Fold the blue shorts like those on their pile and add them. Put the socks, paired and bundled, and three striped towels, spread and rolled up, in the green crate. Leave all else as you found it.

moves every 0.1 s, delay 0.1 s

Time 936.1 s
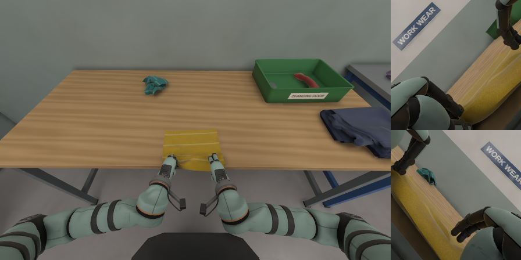C551 R515632314493584554488446583048t513509605i518569605m504569606e595611259 L479630317508584554489555417001t513471606i518457606m503457606e400610258 E500542

R500499507
R500499507
R500498506
R500497506
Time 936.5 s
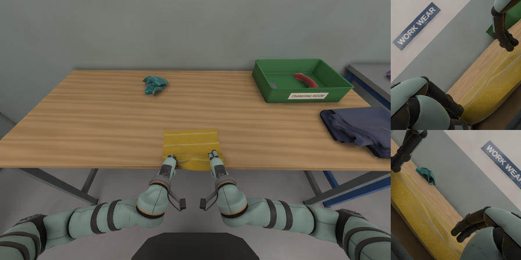C551 R515632318493584554488446583048t513509605i518569605m504569606e594610261 L479630317508584554489555417001t513471606i518457606m503457606e400610258 E500542

R500495505e501495507
R500493502e501496506
R500492501
R500492502
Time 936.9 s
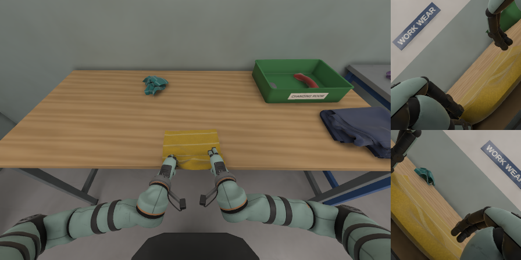C551 R515631320493584554488446583048t513509605i518569605m504569606e594609263 L479631317508584554489555417001t513471606i518457606m503457606e400610258 E500542

R500492503
R500493503
hold
hold
